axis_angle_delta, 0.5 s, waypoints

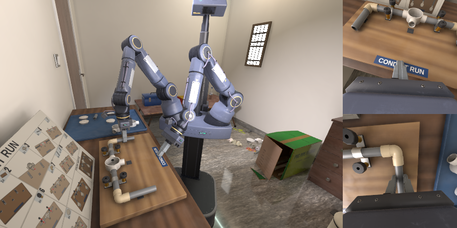R 371 -355 39, 0 -1 -100, -79 -61 0, 19. L 443 -130 36, 51 -46 -73, -67 -74 0, 0. Base. Camera 1032 41 478, -91 -19 -36, -22 97 4

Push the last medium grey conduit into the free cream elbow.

right position: -0.1 0.4 0.0; rotation: 0.55 0.62 0.55 0.1; gripper: 0.0
left position: -0.6 0.7 -1.6; rotation: 0.72 0.69 0.06 3.0; gripper: 0.0
base: 0.0 0.1 0.0
